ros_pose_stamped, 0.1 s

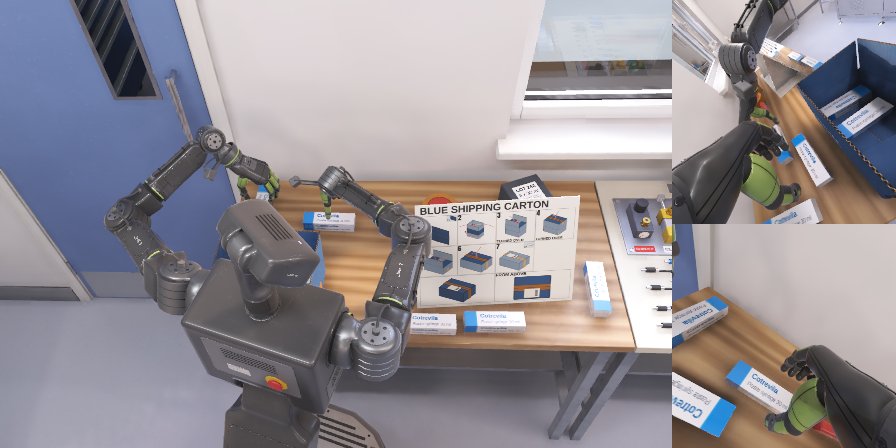R 572 117 934, -11 5 -99, 95 31 -9, 64, tips 15 7 125, 21 86 125, 4 86 125, -12 86 122, -28 89 109. L 464 277 1030, -5 2 -100, -25 97 3, 50, tips 15 -15 124, 21 -79 125, 4 -79 125, -13 -79 122, -27 -81 109. Base. Camera -472 -417 2331, 55 28 -79, 36 -93 -7
right_pose: {position: {x: 0.5724, y: 0.1172, z: 0.9338}, orientation: {x: -0.588, y: -0.807, z: 0.011, w: 0.058}}
right_gripper: {position: 0.0642}
right_thumb: {thumb_x: 0.0147, thumb_y: 0.0070, thumb_z: 0.1245}
right_index: {index_x: 0.0214, index_y: 0.0862, index_z: 0.1255}
right_middle: {middle_x: 0.0040, middle_y: 0.0862, middle_z: 0.1253}
right_ring: {ring_x: -0.0121, ring_y: 0.0863, ring_z: 0.1215}
right_little: {little_x: -0.0277, little_y: 0.0890, little_z: 0.1092}
left_pose: {position: {x: 0.4638, y: 0.2769, z: 1.0296}, orientation: {x: 0.126, y: -0.992, z: -0.012, w: 0.025}}
left_gripper: {position: 0.0496}
left_thumb: {thumb_x: 0.0151, thumb_y: -0.0146, thumb_z: 0.1243}
left_index: {index_x: 0.0214, index_y: -0.0793, index_z: 0.1255}
left_middle: {middle_x: 0.0040, middle_y: -0.0791, middle_z: 0.1253}
left_ring: {ring_x: -0.0127, ring_y: -0.0791, ring_z: 0.1216}
left_little: {little_x: -0.0274, little_y: -0.0815, little_z: 0.1094}
base: {forward: 0.0000, left: 0.0000, turn_left: 0.000}

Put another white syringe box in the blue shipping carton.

right_pose: {position: {x: 0.5767, y: 0.1209, z: 0.9173}, orientation: {x: -0.601, y: -0.797, z: 0.007, w: 0.057}}
right_gripper: {position: 0.0639}
right_index: {index_x: 0.0214, index_y: 0.0863, index_z: 0.1255}
right_middle: {middle_x: 0.0040, middle_y: 0.0859, middle_z: 0.1252}
right_ring: {ring_x: -0.0121, ring_y: 0.0865, ring_z: 0.1215}
right_little: {little_x: -0.0269, little_y: 0.0884, little_z: 0.1092}
left_pose: {position: {x: 0.5051, y: 0.3058, z: 0.9991}, orientation: {x: 0.125, y: -0.992, z: -0.016, w: 0.017}}
left_gripper: {position: 0.0498}
left_thumb: {thumb_x: 0.0150, thumb_y: -0.0148, thumb_z: 0.1243}
left_index: {index_x: 0.0214, index_y: -0.0800, index_z: 0.1255}
left_middle: {middle_x: 0.0039, middle_y: -0.0796, middle_z: 0.1253}
left_ring: {ring_x: -0.0127, ring_y: -0.0793, ring_z: 0.1216}
left_little: {little_x: -0.0275, little_y: -0.0816, little_z: 0.1094}
base: {forward: 0.0001, left: 0.0000, turn_left: 0.000}
